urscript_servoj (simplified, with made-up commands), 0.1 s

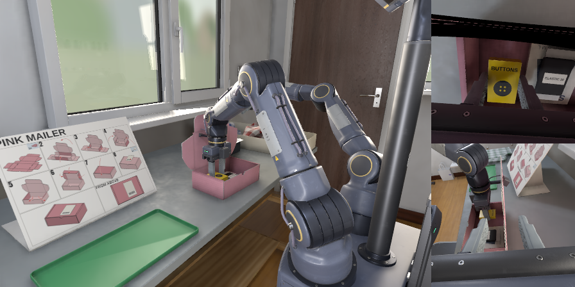R joints 17 46 21 40 31 99 -89, 593 -172 267, -5 91 -41, 100 6 0, 46. L joints -34 41 -16 83 -9 65 28, 504 53 56, 0 0 -100, 5 -100 0, 43. Torso joints 363. Base. Camera -133 734 447, 66 -70 -28, -72 -69 1
right: servoj([0.2892, 0.7957, 0.3747, 0.6952, 0.5415, 1.7351, -1.5503])
right: rq_move(148)
left: servoj([-0.5890, 0.7231, -0.2877, 1.4408, -0.1532, 1.1287, 0.4819])
left: rq_move(154)
set_torso([0.363])
set_base([0.000, 0.000, 0.0000])

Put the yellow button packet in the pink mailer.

right: servoj([0.2896, 0.7947, 0.3749, 0.6969, 0.5417, 1.7345, -1.5508])
left: servoj([-0.5696, 0.7636, -0.2859, 1.4828, -0.1530, 1.0409, 0.4822])
left: rq_move(163)
set_base([0.000, 0.000, 0.0004])
